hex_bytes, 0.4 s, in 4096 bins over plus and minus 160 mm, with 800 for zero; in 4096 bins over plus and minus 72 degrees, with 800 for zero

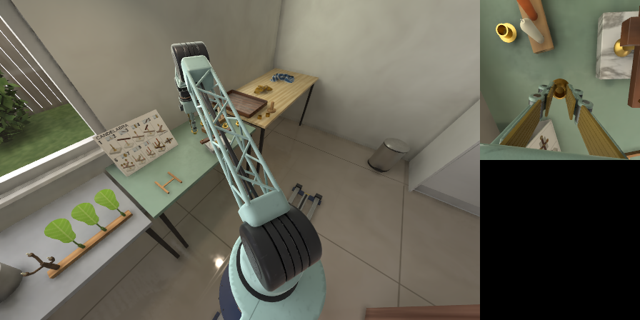R -364 740 1052, -1 100 2, 50 2 -87, 28. Base. Camera 1602, 0 73 69, 100 0 0

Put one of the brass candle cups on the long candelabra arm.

824BF05AF8068017FFFFF800800800
